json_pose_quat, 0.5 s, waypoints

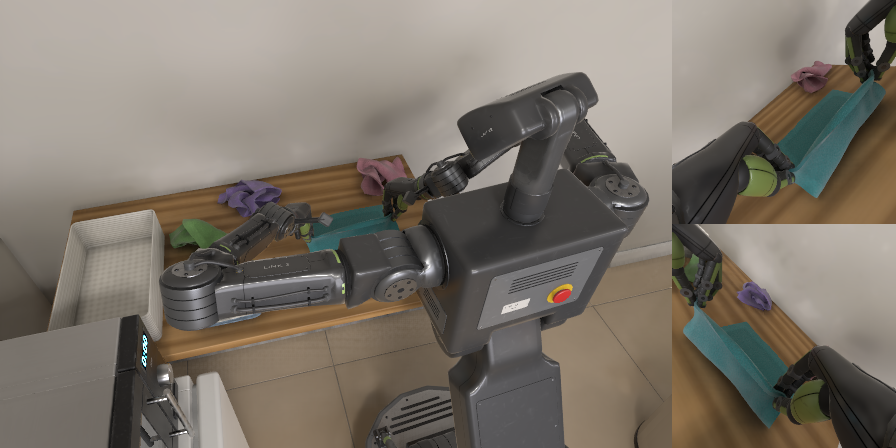R 388 68 990, 7 18 -98, 91 38 14, 1, tips 13 38 125, 21 54 126, 4 53 127, -13 47 122, -28 49 110. L 386 289 989, 7 -18 -98, -92 37 -14, 0, tips 14 -40 125, 20 -52 126, 4 -51 126, -13 -47 122, -28 -49 110. Base. Camera -444 442 1863, 68 -19 -71, -29 -96 -3
{"right": {"position": [0.388, 0.068, 0.990], "rotation": [0.021, -0.547, -0.831, -0.095], "gripper": 0.001, "thumb": [0.013, 0.038, 0.125], "index": [0.021, 0.054, 0.126], "middle": [0.004, 0.053, 0.127], "ring": [-0.013, 0.047, 0.122], "little": [-0.028, 0.049, 0.110]}, "left": {"position": [0.386, 0.289, 0.989], "rotation": [0.018, 0.554, -0.827, 0.095], "gripper": 0.000, "thumb": [0.014, -0.040, 0.125], "index": [0.020, -0.052, 0.126], "middle": [0.004, -0.051, 0.126], "ring": [-0.013, -0.047, 0.122], "little": [-0.028, -0.049, 0.110]}, "base": [0.000, 0.000, 0.000]}

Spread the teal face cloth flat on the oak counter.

{"right": {"position": [0.350, 0.066, 0.955], "rotation": [0.023, -0.530, -0.843, -0.095], "gripper": 0.000, "thumb": [0.018, 0.062, 0.116], "index": [0.020, 0.041, 0.121], "middle": [0.005, 0.043, 0.123]}, "left": {"position": [0.347, 0.290, 0.955], "rotation": [0.023, 0.537, -0.838, 0.095], "thumb": [0.017, -0.065, 0.115], "index": [0.019, -0.038, 0.121], "middle": [0.005, -0.044, 0.122]}}
